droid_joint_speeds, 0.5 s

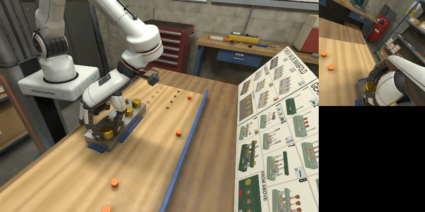R joints 27 31 88 -62 100 102, 486 -363 79, 0 -2 -100, -86 -51 1, 30, tips 21 41 176, 34 92 178, 9 92 178, -14 59 80, -31 59 73. Torso joints 514. Base. Camera 694 -722 454, -10 81 -58, 99 16 6

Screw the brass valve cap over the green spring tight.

[0.32, 0.52, -0.87, 0.18, 1.24, 0.70, 0.89, 0.000, 0.000, 0.000, 0.000, 0.000, 0.000, 0.000, 0.000, 0.000, 0.000, 0.000, 0.000, 0.000, 0.000, 0.000, 0.000, 0.000, 0.000, 0.000]
